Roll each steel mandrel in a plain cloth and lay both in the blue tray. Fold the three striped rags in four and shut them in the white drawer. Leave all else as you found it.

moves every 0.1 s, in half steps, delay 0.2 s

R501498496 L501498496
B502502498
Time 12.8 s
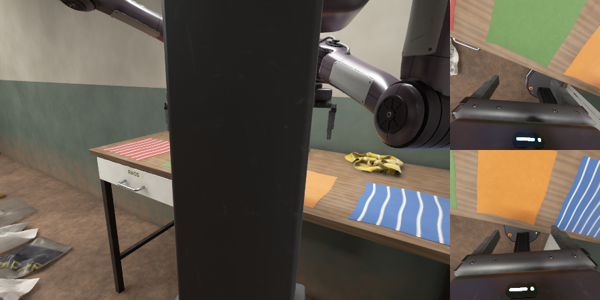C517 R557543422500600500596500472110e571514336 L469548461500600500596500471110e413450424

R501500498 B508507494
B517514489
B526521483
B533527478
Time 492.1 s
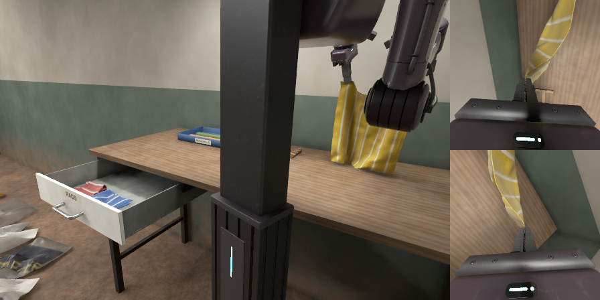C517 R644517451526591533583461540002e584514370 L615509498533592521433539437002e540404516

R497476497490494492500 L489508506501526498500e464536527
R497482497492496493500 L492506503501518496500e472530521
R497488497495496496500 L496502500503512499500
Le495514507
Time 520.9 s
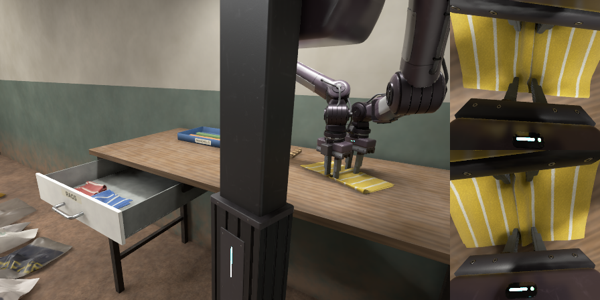C517 R618587472495600499456499590026e604510391 L595587460505600502545500411026e544485507

R498506495500498500497
L498506499
R498504495499500502497
L498504499
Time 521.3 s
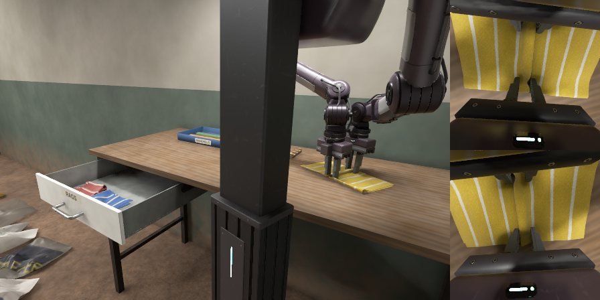C517 R618587472495600498456499590023e604510391 L595587460505600502545500410023e544485507

R499506497500500500497 L498504499500500500496
hold
hold
hold
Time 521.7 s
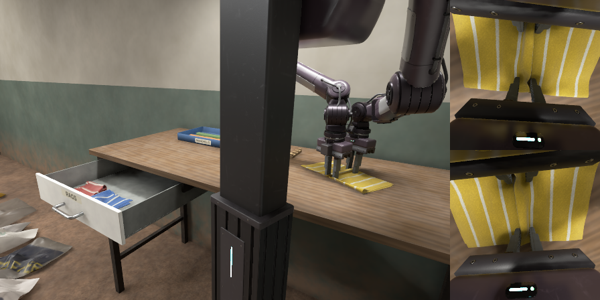C517 R618587471495600498456499590018e604510391 L595587460505600502545500410023e544485506

R499504497
hold
R499504497499500502497 L498504499500500500495
hold
hold
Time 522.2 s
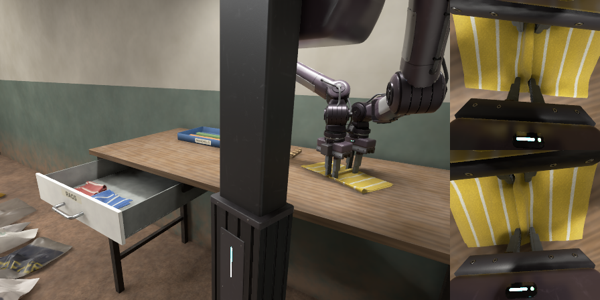C517 R618587471495600498456499590018e604510391 L595587460505600502545500410015e544485506

R500502496
hold
R499504497
R497504497500500500496 L498504499500500500496
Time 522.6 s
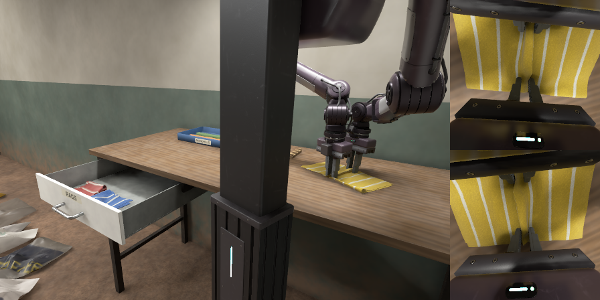C517 R618587471495600498456499590015e604510391 L595587460505600502545500410015e544485507

hold
hold
hold
hold
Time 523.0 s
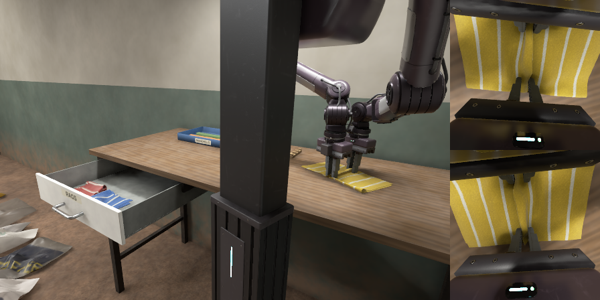C517 R618587471495600498456499590013e604510391 L595587460505600502545500410013e544485507

hold
R500504496498500499496 L498504499502500501496
R500504496498500499504
hold
hold
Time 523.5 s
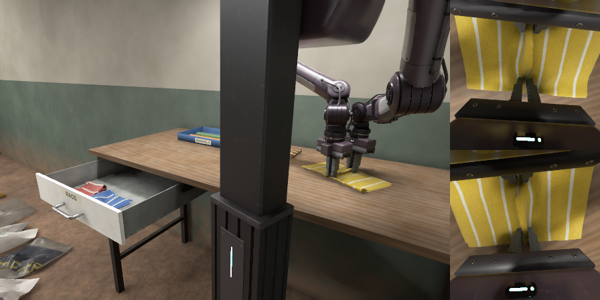C517 R618587471495600498456500590013e604509391 L595587460505600503545500410010e544485506

hold
hold
R500504496500500500492 L496506499500500500497
hold
R500504496499502502497 L496504499
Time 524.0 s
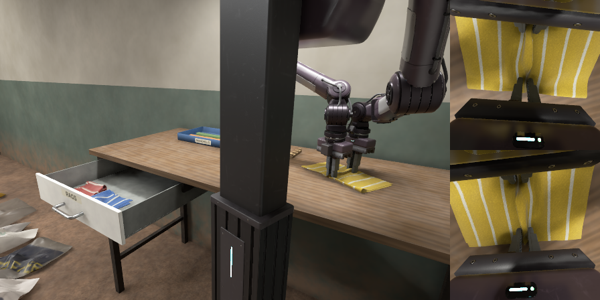C517 R618587472495600498456500590010e604510391 L595587460505600503545500410010e544485506

hold
R500506496500500500497
R500506496500500500497
R500504496
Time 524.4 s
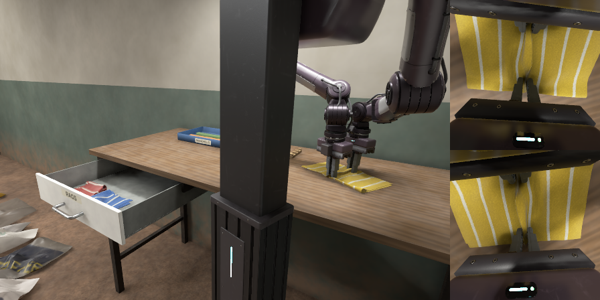C517 R618587472495600498456499590010e604510391 L595587460505600503545500410008e544485506

R500504496498500499500
hold
hold
hold
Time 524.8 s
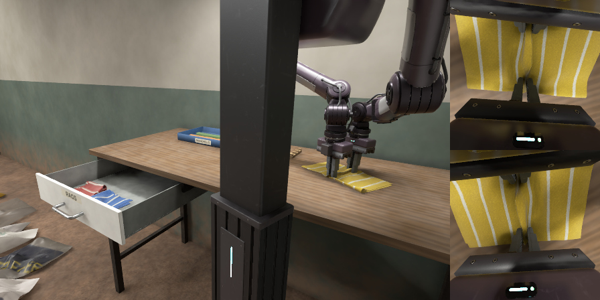C517 R618587472495600498456500590011e604509391 L595587460505600503545500410008e544485506

hold
L496504499
hold
hold
hold
hold
hold
hold
hold
hold
L496506499
hold
L496504499
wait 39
Re484504496
Re473506492
Re475506492 L496504499
Re478504496
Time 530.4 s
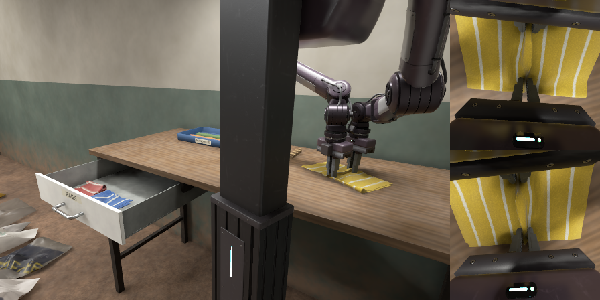C517 R618587472495600498456500590011e601510390 L595587460505600503545500410008e544485506

Re480504496
R498502495
R498500495e489502500 L496500499
R500498496 L496498499
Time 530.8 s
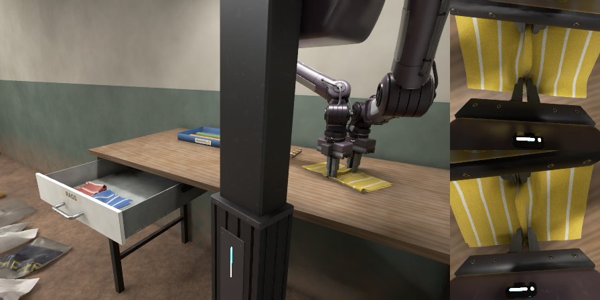C517 R618587472495600498456500590011e596511389 L595587460505600503545500410008e544485506

R498492495 L496494500
R498486495 L496488500
R500480496 L498482499500502500500
R500476496 L498478499
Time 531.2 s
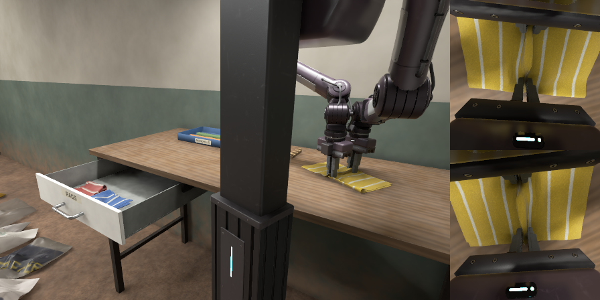C517 R618586471495600498456500590011e595512388 L595586460505600503545500410006e543485507

R499470497499502502500 L498472499
R499464497 L499464497500502500495
R499458497500502500500 L498458499500504500500
R501456496500504500500 L497456501
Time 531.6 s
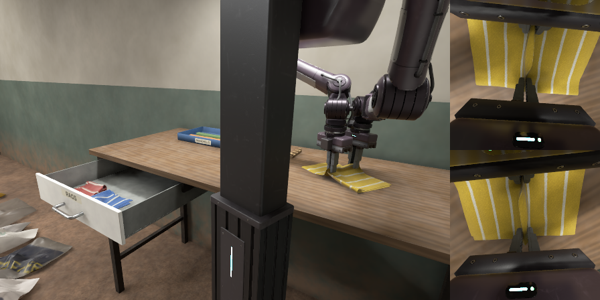C517 R618580471494600498457500590011e593512387 L595580460505600502544500410004e543483509

R501454496500504500500 L498456499500502500500
R499454497500504500500 L498456499500504500500e506478511
R499456497 L500454500500504500500
R500456496500504500500 L498456499500504500500
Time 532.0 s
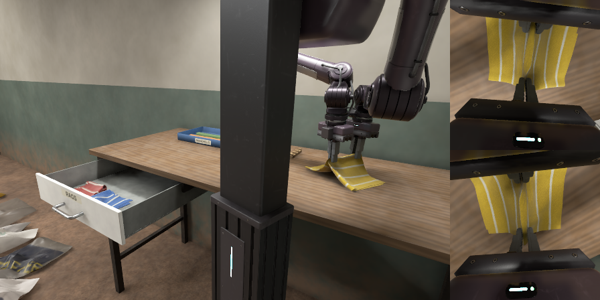C517 R618571470494600498459500591011e590512387 L594571460505600502541500409003e543479511

R500456496500504500500 L498458499500504500500e513474511
R500458496498506499500e502502501 L500458500500506500500e521462513
R502466494498510499500 L501464503502510501500e519462512
R504474491500514500500 L501474503500514500500e513466510
